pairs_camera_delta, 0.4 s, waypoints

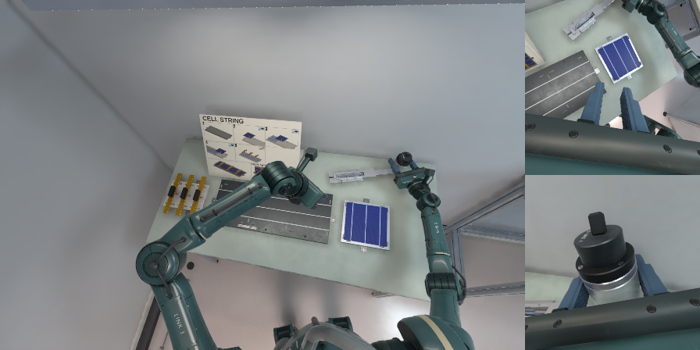R 555 -63 1070, -20 -79 58, 97 -24 1, 56. L 159 52 742, 60 21 77, 55 59 -59, 24. Base. Camera 1070, -14 -45 -88

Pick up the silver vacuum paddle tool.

R: position x=-7 y=-13 z=-25 rotation rx=+0.4 ry=+1.4 rz=-0.7 grip=-10 | L: position x=+12 y=+0 z=+21 rotation rx=+6.5 ry=+8.5 rz=+7.4 | base forward=+0 left=+0 turn_left=+0.0
